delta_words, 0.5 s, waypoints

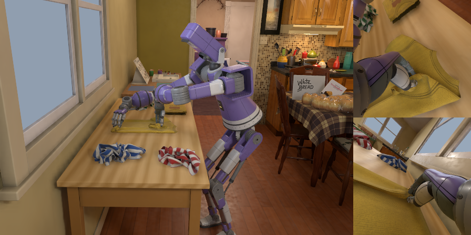R -354 623 1758, -11 84 -53, -17 -54 -82, 10, tips 15 36 124, 21 60 125, 4 60 125, -12 61 121. L -83 620 1802, 4 93 -37, 9 -37 -92, 12, tips 15 -34 124, 21 -61 125, 4 -61 125, -12 -62 121. Base. Camera 1450, 1 30 95, 100 -2 0

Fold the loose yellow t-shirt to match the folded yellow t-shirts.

R away 17 tipaway 10 cw 1 tipright 3 open 11t500493500i500505500m500505500r500505500 L left 1 up 1 away 16 tipaway 6 tipleft 1 open 14t500509501i500492500m500493500r500492500 B500500500
